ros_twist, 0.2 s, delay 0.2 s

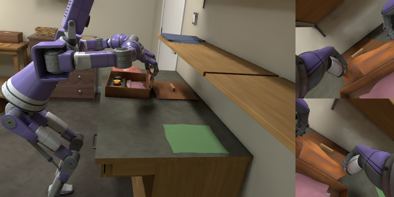R 600 119 144, 19 -1 -98, 98 -6 19, 0, tips 16 49 121, 20 56 125, 4 54 124, -13 51 122. L 614 308 145, 18 -1 -98, -98 7 -19, 0, tips 17 -47 121, 21 -61 126, 4 -57 125, -13 -54 122. Base. Camera 355 -1345 585, 15 91 -38, 99 -12 9

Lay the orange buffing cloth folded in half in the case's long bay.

right_twist: {linear: {x: -0.071, y: 0.004, z: -0.030}, angular: {x: 0.00, y: 0.06, z: 0.00}}
right_gripper: {position: 0.001}
right_thumb: {thumb_x: 0.000, thumb_y: 0.000, thumb_z: 0.000}
right_index: {index_x: 0.000, index_y: 0.000, index_z: 0.000}
right_middle: {middle_x: 0.000, middle_y: 0.000, middle_z: 0.000}
right_ring: {ring_x: 0.000, ring_y: 0.000, ring_z: 0.000}
left_twist: {linear: {x: -0.073, y: 0.005, z: -0.030}, angular: {x: -0.01, y: 0.06, z: 0.00}}
left_gripper: {position: 0.001}
left_thumb: {thumb_x: 0.000, thumb_y: 0.000, thumb_z: 0.000}
left_index: {index_x: 0.000, index_y: 0.000, index_z: 0.000}
left_middle: {middle_x: 0.000, middle_y: 0.000, middle_z: 0.000}
left_ring: {ring_x: 0.000, ring_y: 0.000, ring_z: 0.000}
cmd_vel: {linear: {x: 0.000, y: 0.000}, angular: {z: 0.00}}
